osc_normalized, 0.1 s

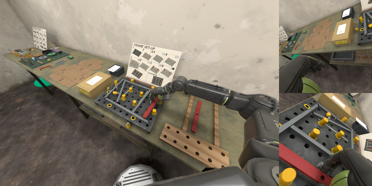R 494 -195 889, -1 2 -100, 68 73 1, 19, tips 15 31 124, 23 65 125, 6 65 125, -10 40 60, -21 40 55. L 303 431 1178, 0 0 -100, -100 0 0, 96, tips 15 12 123, 21 -106 124, 4 -106 125, -13 -107 122, -28 -104 102. Base. Head -10 45. Camera 102 -13 1390, 70 -12 -71, -18 -98 0

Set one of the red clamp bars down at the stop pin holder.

[0.002, 0.000, 0.020, 0.000, 0.000, 0.000, 0.91, 0.000, 0.000, 0.000, 0.000, 0.000, 0.000, 0.000, 0.000, 0.000, 0.000, 0.005, -0.008, -0.002, 0.005, -0.006, 0.000, 0.000, 0.000, 0.000, 0.000, 0.000, -1.00, 0.000, 0.000, 0.000, 0.000, 0.000, 0.000, 0.000, 0.000, 0.000, 0.000, 0.000, 0.000, 0.000, 0.000, 0.000, 0.000, 0.000, 0.000, 0.000, 0.000]
